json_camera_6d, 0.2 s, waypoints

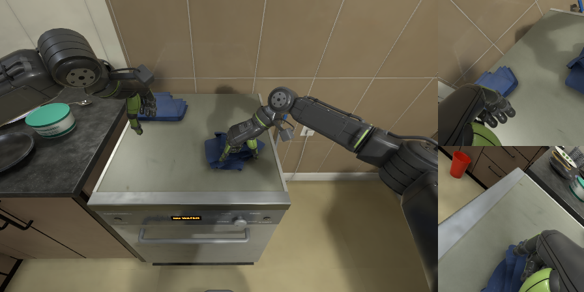R 61 37 625, -1 70 71, -100 6 -8, 69, tips 15 -12 123, 16 101 125, 6 44 74, -10 40 67, -22 39 61. L -191 -66 505, 0 70 71, -17 70 -69, 57, tips 15 -11 125, 21 -83 125, 4 -83 125, -12 -83 122, -27 -85 109. Base. Head 0 46. Camera 529, 0 -69 -72
{"right": {"position": [0.061, 0.037, 0.625], "rotation": [0.098, 0.708, -0.699, -0.995, 0.059, -0.079], "gripper": 0.069, "thumb": [0.015, -0.012, 0.123], "index": [0.016, 0.101, 0.125], "middle": [0.006, 0.044, 0.074], "ring": [-0.010, 0.040, 0.067], "little": [-0.022, 0.039, 0.061]}, "left": {"position": [-0.191, -0.066, 0.505], "rotation": [0.986, 0.120, -0.116, -0.167, 0.704, -0.690], "gripper": 0.057, "thumb": [0.015, -0.011, 0.125], "index": [0.021, -0.083, 0.125], "middle": [0.004, -0.083, 0.125], "ring": [-0.012, -0.083, 0.122], "little": [-0.027, -0.085, 0.109]}, "base": [0.000, 0.000, 0.000], "head": [0.000, 0.801]}

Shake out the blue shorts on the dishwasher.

{"right": {"position": [0.061, 0.038, 0.625], "rotation": [0.098, 0.708, -0.699, -0.995, 0.059, -0.079], "gripper": 0.065, "thumb": [0.015, -0.008, 0.124], "index": [0.015, 0.100, 0.125], "middle": [0.006, 0.044, 0.075], "ring": [-0.010, 0.040, 0.066], "little": [-0.021, 0.039, 0.060]}, "left": {"position": [-0.191, -0.066, 0.505], "rotation": [0.986, 0.121, -0.116, -0.167, 0.704, -0.690], "gripper": 0.057, "thumb": [0.015, -0.011, 0.125], "index": [0.021, -0.083, 0.125], "middle": [0.004, -0.083, 0.125], "ring": [-0.012, -0.084, 0.122], "little": [-0.027, -0.085, 0.109]}, "base": [0.000, 0.000, 0.000], "head": [0.000, 0.802]}
